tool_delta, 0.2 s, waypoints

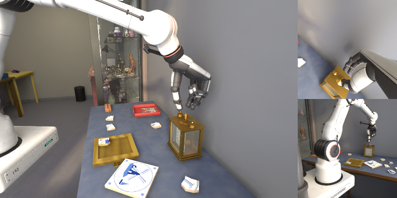R 139 197 558, -1 100 -1, 89 1 45, 29, tips 21 41 176, 34 91 178, 9 92 178, -14 57 94, -30 56 84. Base. Camera 398, 0 30 96, 100 1 0

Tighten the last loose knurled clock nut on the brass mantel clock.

R509502500500501482499t499500500i500500500m500500500r500500500l500500500
